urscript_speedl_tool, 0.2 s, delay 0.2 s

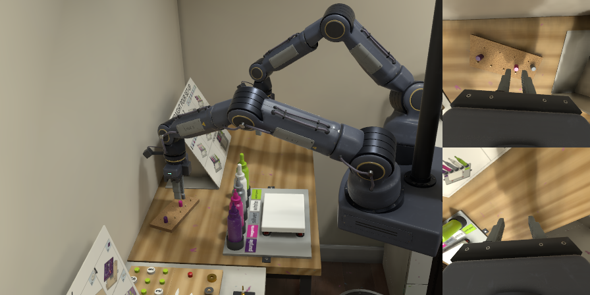R 106 809 1625, 0 100 0, 53 0 85, 52. L -185 886 1346, 0 100 0, 24 0 97, 23. Base. Camera 951, -3 48 88, 100 6 0

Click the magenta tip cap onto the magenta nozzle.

speedl(in_tool([0.000, 0.000, 0.000, 0.00, 0.00, 0.00]), a=5) # right
rq_move(134) # right
speedl(in_tool([-0.001, -0.002, 0.041, 0.02, -0.02, 0.00]), a=5) # left
rq_move(202) # left
set_base([0.000, 0.000, 0.00])
